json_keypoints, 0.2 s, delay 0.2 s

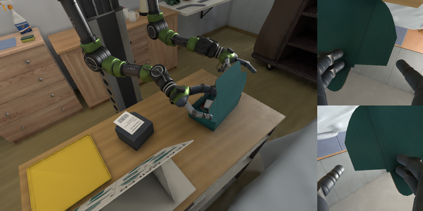R 690 -85 992, 91 40 -11, -38 91 17, 92, tips 0 -56 146, 12 54 147, -12 53 147. L 693 167 992, 90 -42 -11, 40 90 -16, 92, tips 0 55 145, 12 -54 146, -12 -54 147. Base. Camera 867 -492 1430, -52 46 -72, 71 70 -8
{"right": {"points": [581.1, -133.7, 1005.2, 711.6, -136.4, 982.9, 668.8, -34.5, 1001.6], "thumb": [0.0, -55.5, 145.7], "index": [11.5, 54.0, 146.7], "middle": [-11.5, 53.4, 146.9]}, "left": {"points": [585.4, 217.9, 1005.4, 715.9, 217.6, 983.3, 670.7, 116.7, 1001.0], "thumb": [0.0, 55.4, 145.4], "index": [11.5, -54.1, 146.2], "middle": [-11.5, -53.6, 146.7]}, "base": [0.0, 0.0, 0.000]}

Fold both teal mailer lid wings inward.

{"right": {"points": [582.3, -131.2, 1003.2, 713.3, -132.3, 983.3, 668.6, -30.6, 1000.9], "thumb": [0.0, -55.8, 145.4], "index": [11.5, 54.4, 146.7], "middle": [-11.5, 54.0, 146.9]}, "left": {"points": [586.6, 214.6, 1002.9, 717.5, 212.9, 983.1, 670.9, 112.5, 999.8], "thumb": [0.0, 55.1, 145.4], "index": [11.5, -53.7, 146.3], "middle": [-11.5, -54.3, 146.5]}, "base": [0.0, 0.1, 0.000]}
